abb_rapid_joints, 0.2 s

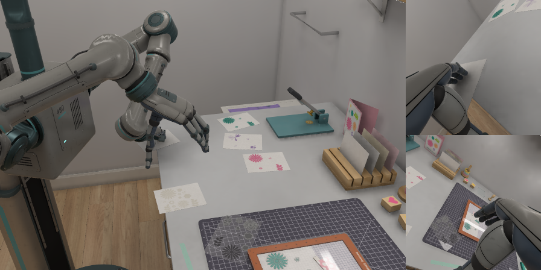R joints 155 59 57 113 81 85 -168, 493 -180 1070, 0 0 -100, 98 22 0, 93, tips 15 -10 122, 21 103 119, 4 105 123, -13 105 119, -28 102 98. L joints 123 29 46 141 56 118 -34, 296 193 773, -1 13 -99, -4 -99 -13, 93, tips 15 29 112, 21 -120 108, 4 -123 112, -12 -121 109, -29 -116 87. Torso joints 679. Camera 699 -842 1508, -19 83 -52, 98 21 -2
T_ROB_R: MoveAbsJ [154.5,59.3,56.6,112.6,80.9,84.6,-168.2], vmax, fine, tool0;
T_ROB_R: g_MoveTo 93.1;
T_ROB_R: Set_thumb [14.9,-9.7,122.0];
T_ROB_R: Set_index [21.3,103.4,119.1];
T_ROB_R: Set_middle [3.9,105.1,122.9];
T_ROB_R: Set_ring [-12.5,105.4,119.5];
T_ROB_R: Set_little [-28.4,101.5,98.4];
T_ROB_L: MoveAbsJ [122.9,29.1,46.2,141.3,56.4,118.3,-33.5], vmax, fine, tool0;
T_ROB_L: g_MoveTo 93.1;
T_ROB_L: Set_thumb [14.7,28.9,112.4];
T_ROB_L: Set_index [21.2,-120.0,108.3];
T_ROB_L: Set_middle [3.7,-122.8,111.7];
T_ROB_L: Set_ring [-12.4,-121.2,109.3];
T_ROB_L: Set_little [-29.3,-116.1,86.6];
Set_torso [679.0];

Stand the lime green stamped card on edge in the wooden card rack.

T_ROB_R: MoveAbsJ [154.5,59.2,56.6,112.6,80.9,84.7,-168.1], vmax, fine, tool0;
T_ROB_L: MoveAbsJ [123.4,25.3,46.4,140.8,57.2,121.0,-33.6], vmax, fine, tool0;
T_ROB_L: Set_thumb [14.8,18.6,117.6];
T_ROB_L: Set_index [21.2,-108.2,116.7];
T_ROB_L: Set_middle [3.7,-109.6,120.5];
T_ROB_L: Set_ring [-12.4,-108.9,117.7];
T_ROB_L: Set_little [-28.4,-106.2,95.5];
